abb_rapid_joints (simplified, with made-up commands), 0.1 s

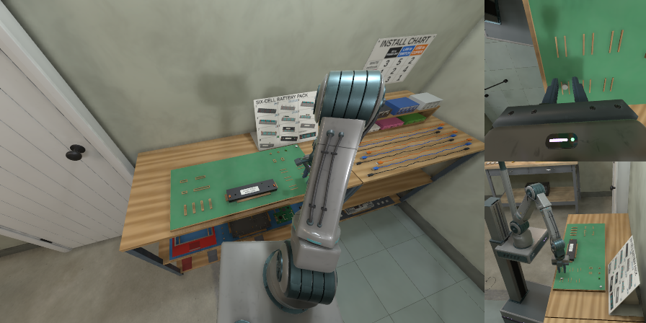R joints 9 31 -18 119 17 32 35, 456 -178 69, 0 0 -100, 97 26 0, 27. Torso joints 551. Base. Camera 2 148 720, 66 -1 -75, -2 -100 0
MoveAbsJ [9.3,30.9,-18.1,119.2,17.5,32.4,35.4], v10, fine, tool0;
g_MoveTo 27.0;
Set_torso [550.7];
Set_base [0.0,0.0,0.0];

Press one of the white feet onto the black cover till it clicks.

MoveAbsJ [12.8,33.7,-17.3,116.7,18.1,32.0,32.3], v300, fine, tool0;
